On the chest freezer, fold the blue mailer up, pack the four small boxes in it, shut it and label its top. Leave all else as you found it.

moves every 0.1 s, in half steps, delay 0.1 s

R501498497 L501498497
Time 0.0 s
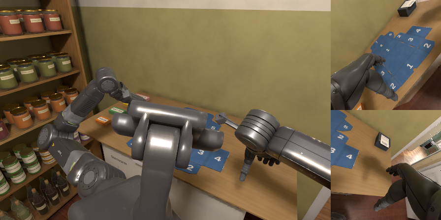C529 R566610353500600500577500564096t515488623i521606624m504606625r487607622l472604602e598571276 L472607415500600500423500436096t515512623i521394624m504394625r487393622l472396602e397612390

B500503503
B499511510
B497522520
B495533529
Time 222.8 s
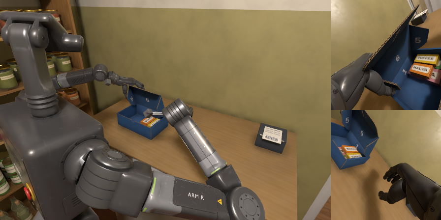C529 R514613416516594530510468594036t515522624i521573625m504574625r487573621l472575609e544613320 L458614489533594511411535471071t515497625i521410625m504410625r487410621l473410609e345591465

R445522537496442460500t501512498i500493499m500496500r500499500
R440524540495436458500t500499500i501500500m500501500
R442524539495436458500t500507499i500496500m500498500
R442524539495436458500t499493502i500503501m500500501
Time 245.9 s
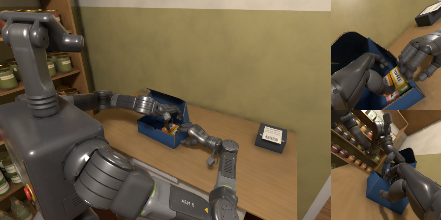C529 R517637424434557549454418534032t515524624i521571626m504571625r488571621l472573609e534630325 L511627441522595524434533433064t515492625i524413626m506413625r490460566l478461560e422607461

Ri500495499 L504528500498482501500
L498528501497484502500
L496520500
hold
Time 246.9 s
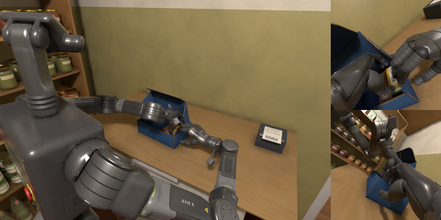C529 R517637424434557549454418534031t515524624i521570625m504570625r488571621l472573609e534630325 L513633441518595524443530424064t515492625i524413626m506413625r490460566l478461560e427610457

hold
hold
L499504503t500504500i500497500m500496500
Rm499496500 L503508505498500501500t500510500i500491500m500491500
L504510507t500515500i500486500m500486500
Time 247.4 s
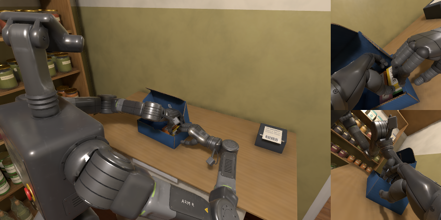C529 R517636424434557549454418534031t515524624i521570625m504570625r488571621l472573609e534630325 L513633441518595524443530424065t515493625i524413626m506413625r490460566l478461560e427610457

L503508505497500502500t500516498i500488500m500484500
Rm500496499 L500508504
L499508503i500495499
L499506503498500501500
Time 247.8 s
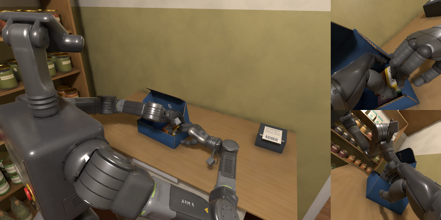C529 R517636424434557549454418534031t515524624i521570625m503570626r488571621l472573609e534630325 L514636442517596523443528423096t515510624i524398625m506395626r490460566l478461560e427611457

L499506503
L500506504497500502500
Rm501497499 L500508504497500502500
L500506504495500503500
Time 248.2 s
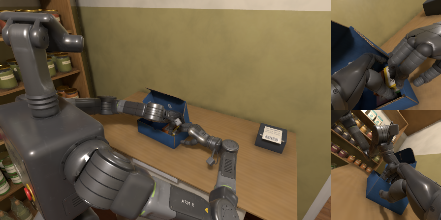C529 R517636424434557549454418534031t515524624i521570625m503570626r488571621l472573609e534630325 L514637443516596522442527423096t515512623i524396625m506394625r490460566l478461560e427612457

L500506504
L502504503497498502500
Rm500497499 L500506504495498503500
L499504503e501494502
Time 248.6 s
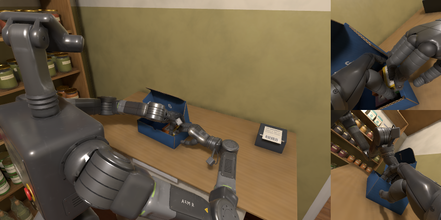C529 R517636424434557549454418534031t515524624i521570625m504570625r488571621l472573609e534630325 L514639444514597519442524422096t515512623i524396625m506394626r490460566l478461560e427612456

Ri499496499 L499504503
L498500501498500501500
hold
hold
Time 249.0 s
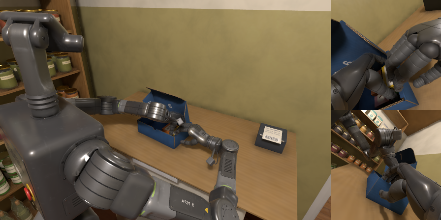C529 R517636424434557549454418534031t515524624i521570625m504570625r488571621l472573609e534630325 L515640444513598517442522421096t515512623i524396625m506394626r490460566l478461560e427611456

Rm499497499 Lm500499499
hold
L498502501498502501500
L498510501495502503500
L498518501492500505500m500498500
L499522503490500506500m500499500
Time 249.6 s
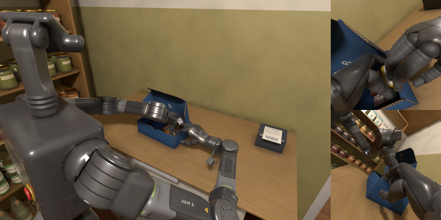C529 R517636424434557549454418534031t515524624i520570625m503570625r488571621l472573609e534630325 L515641444512598516441519421096t515512623i524396625m506394625r490460566l478461560e427612456

Ri500495499 L500520500490500506500
Rm501497499 L499518503493500507500m500501500
L498516501493500507500i500499499
Ri501496499 L498514501492500505500
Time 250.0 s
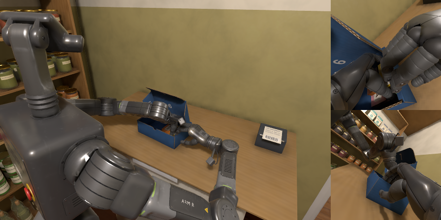C529 R517636424434557549454418534031t515524624i521570625m504570625r488571621l472573609e534630325 L515645444507599510441512420096t515512623i524395624m506393625r490460566l478461560e427613456

L498508501
Ri500496500 L498504501497500502500i500498499m500499500
Rm500497500
hold
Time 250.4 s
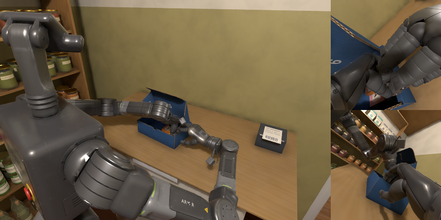C529 R517637425434557549454418534031t515524624i521570625m504570625r488571621l472573609e534630325 L515646444505600506441508420096t515514622i524395625m506395625r490460566l478461560e427614455

Lt501498501i500497499
Lm500498500
Li501500500m500503500
Lt500498501i500501500m500505500
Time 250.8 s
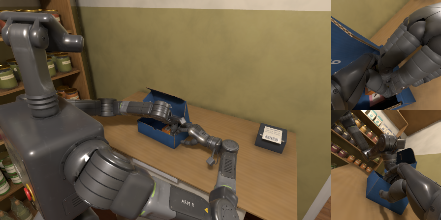C529 R517636424434557549454418534031t515524624i521570626m504570625r488571621l472573609e534630325 L515647444504600506441507420096t515514622i524393624m506394625r490460566l478461560e427614455

L498500501
Ri500495499 Lm500501500
Lt500492503i500506502m500503501r500500499
Rm499497499 Lt500485504i500509503m500506501r500500497l500500498
Lt500481505i500511503m500509501l501500497
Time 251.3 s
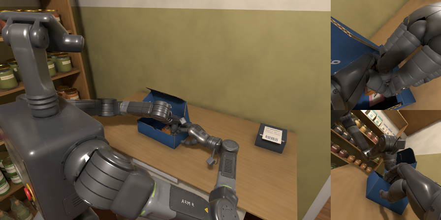C529 R517636424434557549454418534031t515524624i521570626m504570625r488571621l472573609e534630325 L515647444504600506441507420096t515514623i524395624m506397625r490460566l478461560e427614455

Lr500500497
Ri500496498m500497499 Lr500500497l501499498
Lr500500497l501500498
Lr500500497l500500498
hold
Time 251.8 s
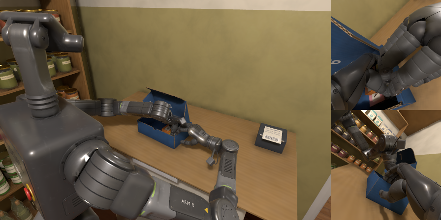C529 R517636425434557549454418534031t515524624i521570625m503570625r488571621l472573609e534630325 L515647444504600506441507420096t515511623i524397625m506399626r490460561l479460555e427614455

Li499509502r500500497l500500498
Ri499496500m501497499 L495498503
L490498506t501484503l500499498
L485498510r499499498l500499498
L481498512
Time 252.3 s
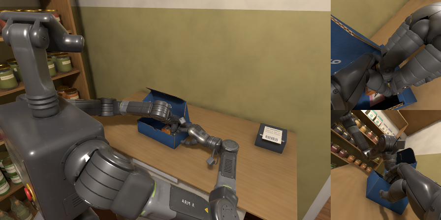C529 R517637424434557549454418534031t515524624i521570625m504570625r488571621l472573609e534630325 L514647445504600506441507420096t516510624i524397625m506399626r491460558l479460553e426614456

L480496513
L478496514t499486503m500509500r500498499l500499499
Rm500497500 L478498514
Ri500495499 L480498513
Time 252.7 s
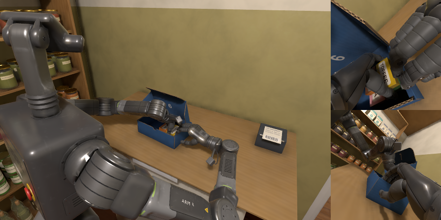C529 R517637425434557549454418534031t515524624i521570625m504570625r488571621l472573609e534630325 L510647447504600506441507420096t516510624i524398625m506399626r490458556l478459551e423614458

L481498512
L484498512
L486498508
Rm499497499 L490498506
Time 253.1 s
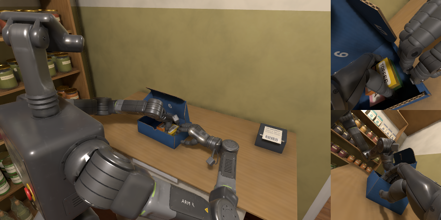C529 R517636424434557549454418534031t515524624i521570625m504570625r488571621l472573609e534630325 L507647450504600506441507420096t516510624i524398625m506399626r490457556l478458551e419615459

Le496492505
hold
hold
Ri501496499
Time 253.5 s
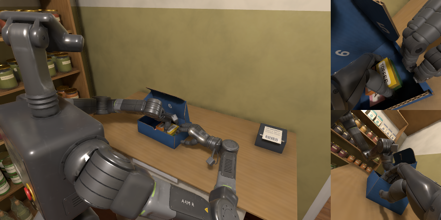C529 R517636424434557549454418534031t515524624i521570625m503570625r488571621l472573609e534630325 L507647450504600506441507420096t516510624i524398625m506399626r490457556l478458551e418614460

Lt499490503i500506502m500505501
Ri500496500m501497500 Lt500497501i500502501m500502500
L499498498t500501500i500499500m500499500
L499496498503500498500m500499500
Rm500497499 L498492497505500497500t501500500i499500500m500498500
L495484496508500495500t500501500i500499500m500497500
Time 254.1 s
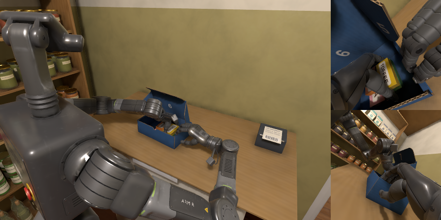C529 R517636425434557549454418534031t515524624i521570626m504570626r488571621l472573609e534630325 L507647450505600507441509420096t516513623i524395625m507397626r490457556l478458551e418614460

Ri500496499 L496478498509500492500t500502499i500498499m500497500
L496478498509500492500
L496478498508500495500t500499500i500498499r500503503l500501501
L496478498508500495500i500498499r500502506l501502505
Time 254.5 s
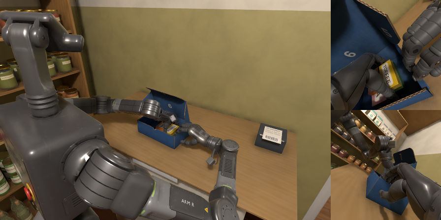C529 R517636425434557549454418534031t515524624i521570626m504570625r488571621l472573609e534630325 L507643450510599513441516421096t516515622i524396625m507394626r490457556l478458551e418613461

L496474498509500492500t499498501r500501505l500502504
L496476498509500492500t499498501r500500503l501501506
L496478498508500495500r500500502
Ri499496499 L496486498505500497500r500500502l501501504
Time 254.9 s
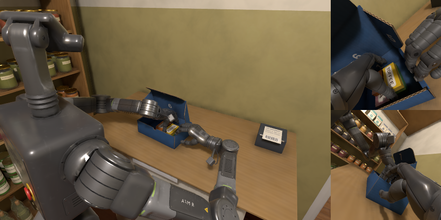C529 R517636425434557549454418534031t515524624i521570626m504570625r488571621l472573609e534630325 L506639450514597519442524422096t515512623i523398626m507394626r490459561l478461557e418612461

Lr500500502l500500502
Lr500500502l500500501
Lm500499499r500500502
Li500498499r500500502
L496492498502500499500t500494502i500504500m500505500
L495482496505500497500t500489501i500509500m500511500
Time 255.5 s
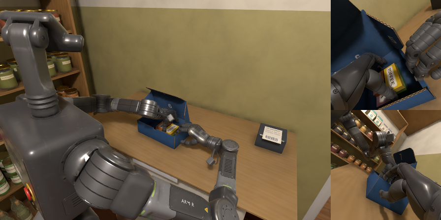C529 R517636424434557549454418534031t515524624i521570625m504570625r488571621l472573609e534630325 L506637449515597520443525422096t515512623i523398626m507395625r490460565l479461559e418612461

L493472493508500495500t500489501m500512500
Ri500496499 L492468491508500495500t500489500m500512500
L492466491507500493500t500491500i501506499m500505500
L493466493t500495500i501502500m500505500e503482505
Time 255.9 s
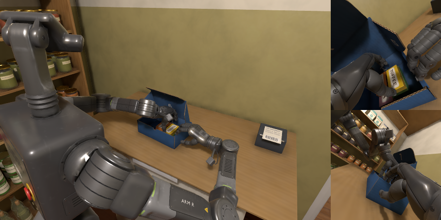C529 R517636425434557549454418534031t515524624i521570625m504570625r488571621l472573609e534630325 L506633449518595525443530423077t515500625i523408626m507407625r490460566l479461559e418611462

L493468493503500498500t500496500i500503500m500504500
L492470491i500499500m500502500
Ri500497499 L480476491500508500500t500489500i499505500m500505500r500500498l500500499
L467484492498518501500t500501500i500498500m500501500r500500501l500500501
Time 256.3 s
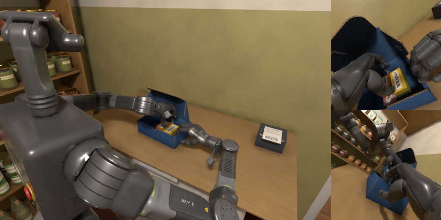C529 R517636425434557549454418534031t515524624i521570625m504570625r488571621l472573609e534630325 L504627447520594527444533424067t515494625i524411626m506412625r490460566l479461559e419607462

R500500493 L444492497497530502500t500493500i500503500m500505500r500500499l500500499
R507492484 L422494499498542504500t500504500i500500499m500499500r500500501l500500501
R517484475 L408494503496546505500
R524476471i501497500 L403492507495546508500e356478533
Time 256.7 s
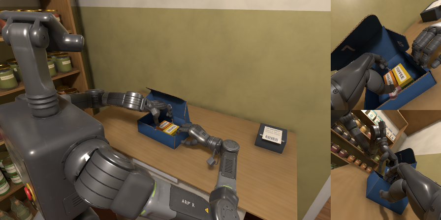C529 R518636423434557549454418534030t515524624i521569625m504570625r488571621l472573609e534630324 L495625446523595522431532435059t515488625i523414626m506416625r490460565l478461559e407607468

R536470471i500502501m500501500 L404492513495540508500e354470523
R546466471500502500500m500502500e510488489 L407492521495536508500
R547462478495508496500e509488485 L412488529495532508500
R538458488489518493500e512480474 L417482538495530508500
